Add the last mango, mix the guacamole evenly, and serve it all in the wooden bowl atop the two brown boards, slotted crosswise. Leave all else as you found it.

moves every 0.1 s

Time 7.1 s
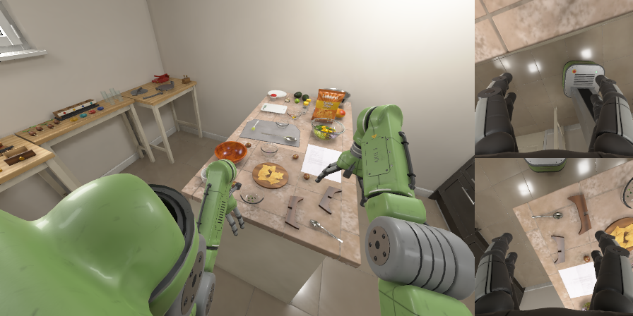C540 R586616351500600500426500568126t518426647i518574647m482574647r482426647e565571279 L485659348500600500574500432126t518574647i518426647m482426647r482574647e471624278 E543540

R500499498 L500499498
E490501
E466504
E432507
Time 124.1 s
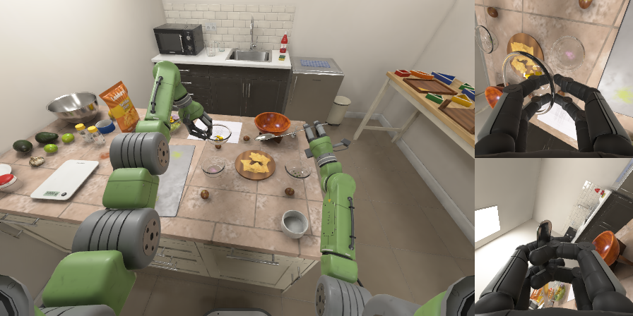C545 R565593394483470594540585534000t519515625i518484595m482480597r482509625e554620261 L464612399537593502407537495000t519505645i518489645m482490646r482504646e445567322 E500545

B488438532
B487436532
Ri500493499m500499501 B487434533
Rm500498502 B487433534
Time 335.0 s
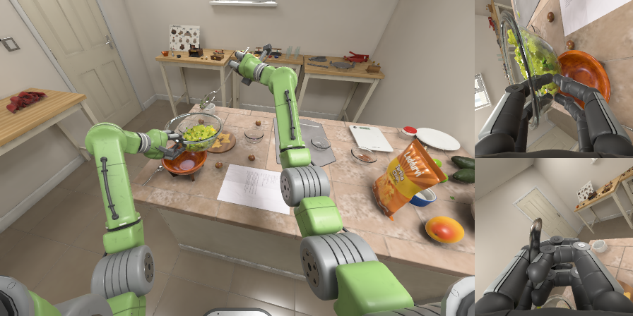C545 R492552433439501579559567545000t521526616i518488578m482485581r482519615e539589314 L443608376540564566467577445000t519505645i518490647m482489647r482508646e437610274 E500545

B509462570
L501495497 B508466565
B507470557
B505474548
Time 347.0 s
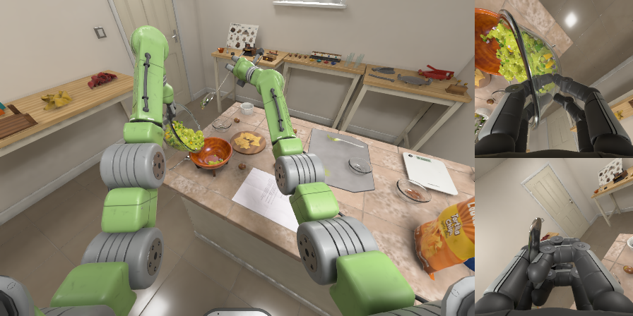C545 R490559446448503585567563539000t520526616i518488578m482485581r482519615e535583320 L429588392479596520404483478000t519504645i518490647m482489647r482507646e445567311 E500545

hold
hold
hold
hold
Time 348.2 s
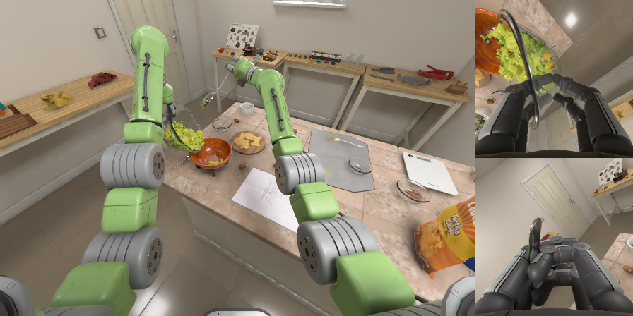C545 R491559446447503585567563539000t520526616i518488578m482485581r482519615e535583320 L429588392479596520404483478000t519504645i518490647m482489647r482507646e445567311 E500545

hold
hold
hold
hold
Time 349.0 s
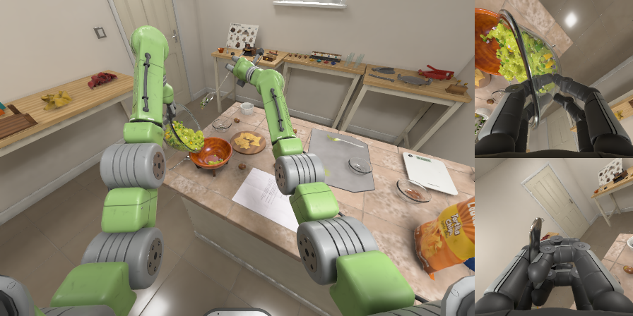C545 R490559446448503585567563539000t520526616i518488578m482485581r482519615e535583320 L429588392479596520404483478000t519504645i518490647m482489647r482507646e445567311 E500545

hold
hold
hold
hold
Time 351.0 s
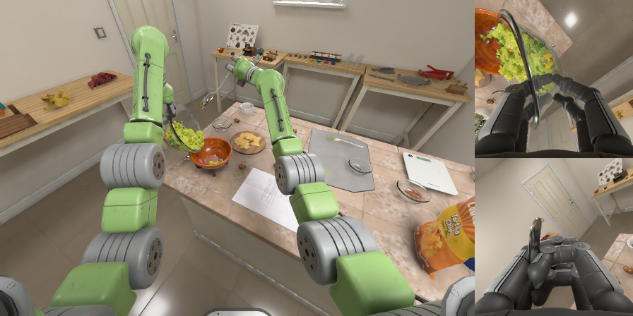C545 R490559446448503585567563539000t521526616i518488578m482485581r482519615e535583320 L429588392479596520404483478000t519504645i518490647m482489647r482507646e445567311 E500545

hold
hold
hold
hold
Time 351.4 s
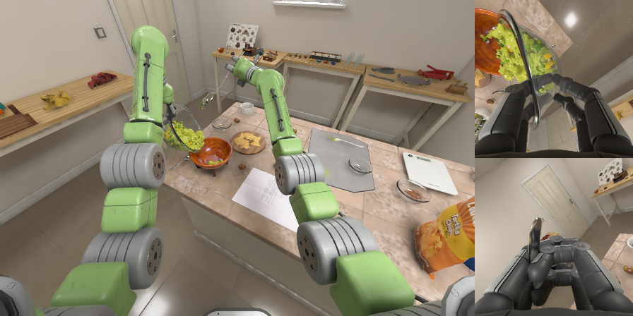C545 R490559446448503585567563539000t520526616i518488578m482485581r482519615e535583320 L429588392479596520404483478000t519504645i518490647m482489647r482507646e445567311 E500545

hold
hold
hold
hold
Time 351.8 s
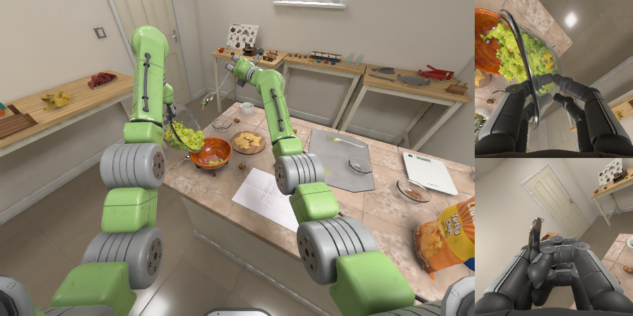C545 R490559446448503585567563539000t520526616i518488578m482485581r482519615e535583320 L429588392479596520404483478000t519504645i518490647m482489647r482507646e445567311 E500545

hold
hold
hold
hold
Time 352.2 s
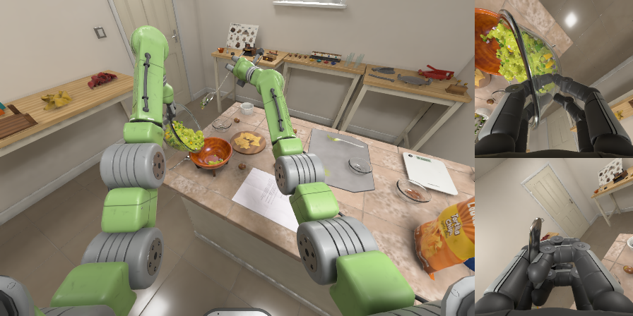C545 R490559446448503585567563539000t521526616i518488578m482485581r482519615e535583320 L429588392479596520404483478000t519504645i518490647m482489647r482507646e445567311 E500545

hold
R496506493500499502500 L503493496501500500500
R489516488499499503500 L505492496501499501500
R482528484498498504500 L508490497500499503500
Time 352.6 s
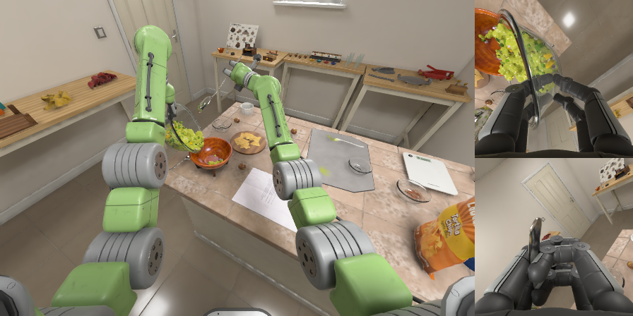C545 R487564444446503584565566539000t520526616i518488578m482485581r482519615e534586318 L430588392476595520405480477000t519504645i518490647m482489647r482507646e446567311 E500545

R477534481497497506500 L509489497500499505500
R476531480 L510489497501500505500
R475523480500499502500 L510489497501500505500
R475518481 L509489496500499506500
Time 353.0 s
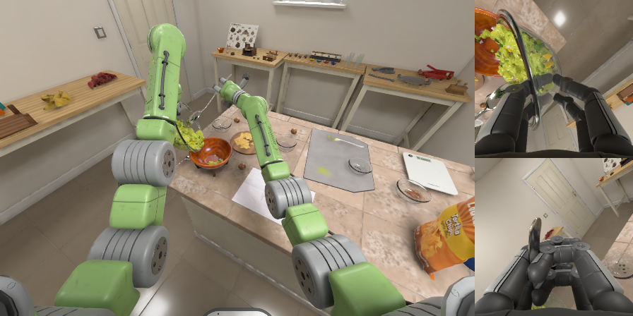C545 R476577437444502583560569539000t521526616i518488578m482485581r482519615e530598312 L433585392466592518407470477000t519504645i518490647m482489647r482507646e451566312 E500545

R475518481 L509489496500499506500r500460469
R474518480500500501500 L509490497500499505500
R476517482500500500500 L509490497501499505500
R487515489500500494500e494505497 L508491497501500505500e509496503
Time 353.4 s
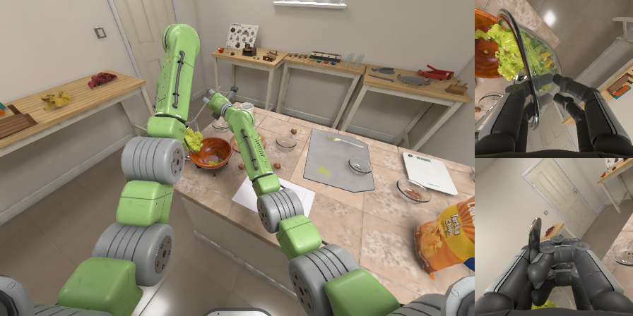C545 R465586430444503583561569539000t521526616i518488578m482485581r482519615e525604307 L435583392457589516411461477000t519504645i518490647m482488647r482507646e456565313 E500545

R499512495501500487500i500497504e498501501 L507491497501500503500e507494502
R511509498501500487500e503498504 L506492497e504494502
R520507499500500490500e508499503 Le501496502
R528503498500500493500e512502502
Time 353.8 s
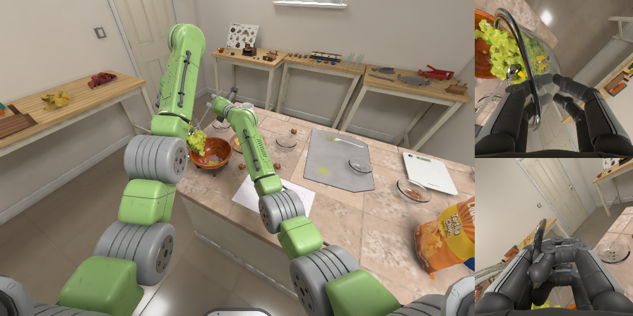C545 R470590430445512583572558539000t521527616i518490578m482485581r482518615e526605307 L437582392455588516412459477000t519504645i518490647m482489647r482506646e457564313 E500545

R532501498501500496500i500496503e515505502
R535498498501500498500i500495502e517504502 L501494496501500500500
R536497498501500498500e517502502
R536494498i500496503
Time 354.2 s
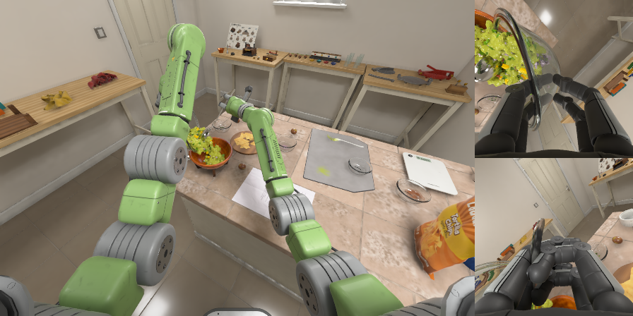C545 R485590431446513583573555539000t521527616i518489578m482485581r482518615e533608306 L436582392454587516412458477000t519504645i518490647m482489647r482506646e457564313 E500545

R533492498i500496502
R520478498i500495502
R504464500501501502500i500495501m500498505
R495469506502503508500 L500496496
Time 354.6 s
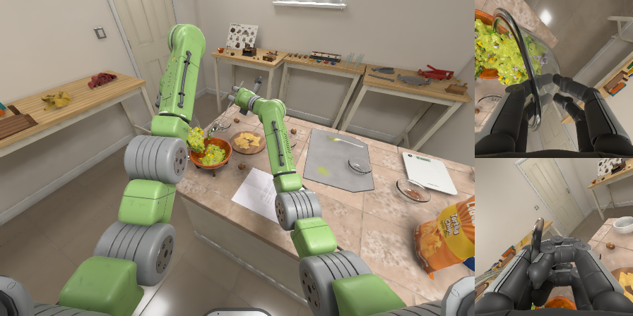C545 R491580432446511583572557540000t521527616i518489578m482485580r482519615e536605308 L436582392454587516412458477000t519504645i518490647m482489647r482506646e457564313 E500545

R493482512504505515500i500495501m500498506 L500496495
R494488515504507518500 L501496494
R496486514504507518500i500497504m500497504 L502496494t499474483m500543467
R494487511505506517500 L502495494
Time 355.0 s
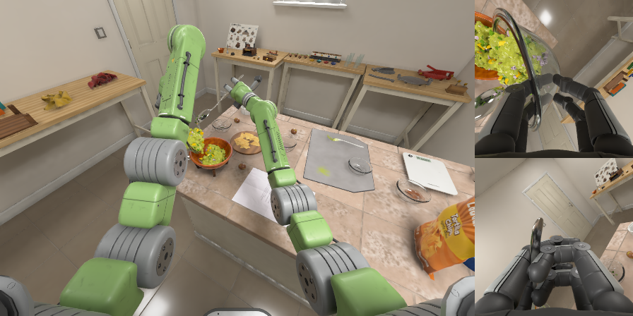C545 R489575439452494588559572537000t520526616i518488578m482486581r482519615e534602310 L436582390454587516412458477000t519504645i518490647m482489647r482506646e457564312 E500545

R490492506504505514500 L502495494
R481502495 L501495494
R472512485 L501495494
R468517481i500496503 L501495493
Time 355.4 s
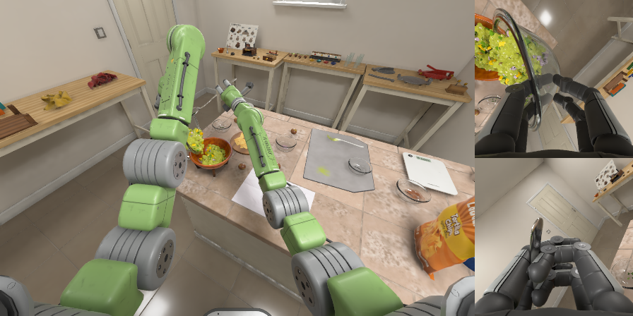C545 R479578437456488589554576537000t521526616i518489578m482485580r482519615e529603309 L436582389454587516412458477000t518504645i518490647m482489647r482506646e457565311 E500545

R468515482
R477511487501500495500i500496503 L502496495
R488508492501500489500m500498505
R497507495500499485500
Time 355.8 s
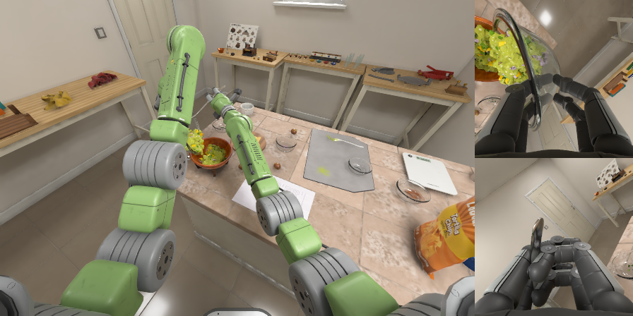C545 R471583433455492589561569538000t521527616i518489578m482485581r482519615e525605306 L436582389454587516412458477000t518504645i518490647m482489647r482506646e458565311 E500545

R502508495499498484500i500496502
R506507494498497486500i500495502
R509508493497497488500i500495501
R514508494496496491500
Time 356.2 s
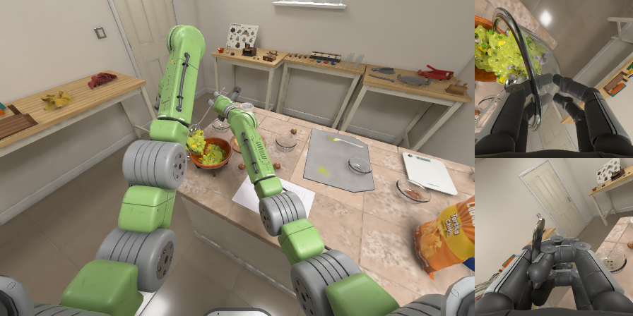C545 R473588432450504587572558538000t521527616i518489578m482485581r482519615e526605306 L436582389454588516412458477000t518504645i518490647m482489647r482506646e457565311 E500545

R519507494496495493500
R525502495497496495500
R530500495498498497500i500496503
R535500494499498498500m500497505
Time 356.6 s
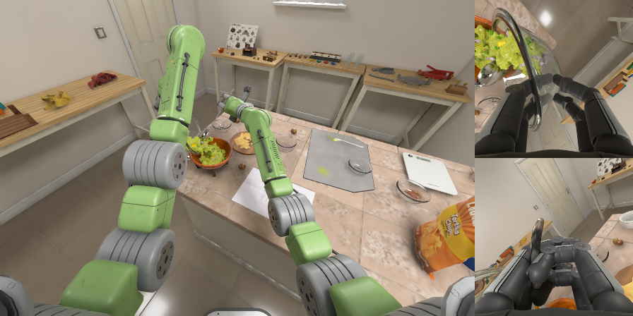C545 R484590431447511584574555539000t521527616i518489578m482485581r482519615e532606305 L436582389454588516412458477000t518504645i518490647m482489646r482506646e457565311 E500545

R535497494
R524480496500500498500
R508463497500500499500i500495502
R494469496499499508500 L500496500
